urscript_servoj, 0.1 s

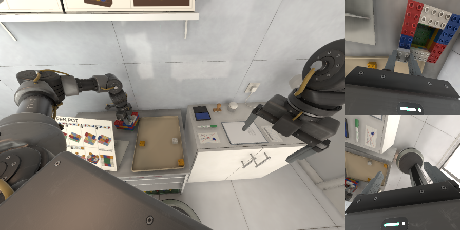R joints 135 24 -103 128 -68 36 -133, 381 -145 404, 0 0 -100, -51 -86 0, 110. L joints 88 63 -108 92 -70 -2 43, 470 503 93, 0 0 -100, 97 25 0, 30. Torso joints 752. Base. Camera 123 32 688, 63 27 -73, 39 -92 0
servoj([2.3602, 0.4202, -1.7894, 2.2401, -1.1894, 0.6313, -2.3189]) # right
rq_move(0) # right
servoj([1.5308, 1.1032, -1.8871, 1.6084, -1.2178, -0.0309, 0.7537]) # left
rq_move(184) # left
set_torso([0.752])
set_base([0.000, 0.000, 0.0000])

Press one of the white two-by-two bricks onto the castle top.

servoj([2.3595, 0.4186, -1.7900, 2.2378, -1.1898, 0.6313, -2.3201]) # right
servoj([1.5204, 1.0995, -1.8885, 1.6003, -1.2069, -0.0331, 0.7494]) # left
rq_move(210) # left
